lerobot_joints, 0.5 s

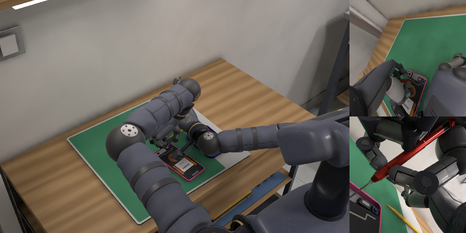R joints 69 13 -91 79 -20 -60 83, 718 36 835, 77 -5 -64, 62 31 72, 0, tips 35 65 102, 21 42 64, 5 40 64, -10 38 59, -22 38 55. L joints 98 15 -104 74 87 -103 132, 583 109 844, -14 -18 -97, -19 -96 21, 0, tips 18 -36 107, 19 -57 108, 6 -45 63, -10 -43 56, -22 -42 51. Torso joints 559. Base. Camera -283 470 1796, 69 -31 -66, -39 -92 2
{"right_j1.pos": 69.4, "right_j2.pos": 12.5, "right_j3.pos": -91.3, "right_j4.pos": 79.0, "right_j5.pos": -19.5, "right_j6.pos": -59.5, "right_j7.pos": 83.0, "right_grip.pos": 0, "right_thumb_x.pos": 34.7, "right_thumb_y.pos": 65.1, "right_thumb_z.pos": 101.9, "right_index_x.pos": 20.7, "right_index_y.pos": 41.7, "right_index_z.pos": 63.9, "right_middle_x.pos": 5.4, "right_middle_y.pos": 40.0, "right_middle_z.pos": 64.2, "right_ring_x.pos": -9.9, "right_ring_y.pos": 38.0, "right_ring_z.pos": 59.0, "right_little_x.pos": -22.1, "right_little_y.pos": 37.8, "right_little_z.pos": 54.8, "left_j1.pos": 98.2, "left_j2.pos": 15.4, "left_j3.pos": -103.8, "left_j4.pos": 73.9, "left_j5.pos": 86.8, "left_j6.pos": -102.5, "left_j7.pos": 132.3, "left_grip.pos": 0, "left_thumb_x.pos": 18.5, "left_thumb_y.pos": -36.3, "left_thumb_z.pos": 106.5, "left_index_x.pos": 19.1, "left_index_y.pos": -57.1, "left_index_z.pos": 108.1, "left_middle_x.pos": 6.0, "left_middle_y.pos": -45.4, "left_middle_z.pos": 63.2, "left_ring_x.pos": -9.8, "left_ring_y.pos": -43.2, "left_ring_z.pos": 56.0, "left_little_x.pos": -21.9, "left_little_y.pos": -41.6, "left_little_z.pos": 50.7, "t1.pos": 559.4, "forward.pos": 0.0, "left.pos": 0.0, "turn_left.pos": 0.0}

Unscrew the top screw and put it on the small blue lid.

{"right_j1.pos": 69.4, "right_j2.pos": 12.5, "right_j3.pos": -91.3, "right_j4.pos": 79.0, "right_j5.pos": -19.5, "right_j6.pos": -59.5, "right_j7.pos": 83.0, "right_grip.pos": 0, "right_thumb_x.pos": 34.3, "right_thumb_y.pos": 65.5, "right_thumb_z.pos": 101.7, "right_index_x.pos": 20.6, "right_index_y.pos": 41.7, "right_index_z.pos": 64.5, "right_middle_x.pos": 5.4, "right_middle_y.pos": 39.7, "right_middle_z.pos": 64.3, "right_ring_x.pos": -9.9, "right_ring_y.pos": 38.0, "right_ring_z.pos": 58.9, "right_little_x.pos": -21.8, "right_little_y.pos": 37.4, "right_little_z.pos": 55.0, "left_j1.pos": 101.3, "left_j2.pos": 23.1, "left_j3.pos": -105.7, "left_j4.pos": 87.7, "left_j5.pos": 76.5, "left_j6.pos": -87.1, "left_j7.pos": 95.0, "left_grip.pos": 0, "left_thumb_x.pos": 19.4, "left_thumb_y.pos": -45.2, "left_thumb_z.pos": 101.6, "left_index_x.pos": 19.7, "left_index_y.pos": -51.1, "left_index_z.pos": 105.0, "left_middle_x.pos": 6.0, "left_middle_y.pos": -45.3, "left_middle_z.pos": 63.1, "left_ring_x.pos": -10.0, "left_ring_y.pos": -42.5, "left_ring_z.pos": 55.7, "left_little_x.pos": -21.6, "left_little_y.pos": -41.7, "left_little_z.pos": 50.6, "t1.pos": 559.3, "forward.pos": 0.0, "left.pos": 0.0, "turn_left.pos": 0.0}
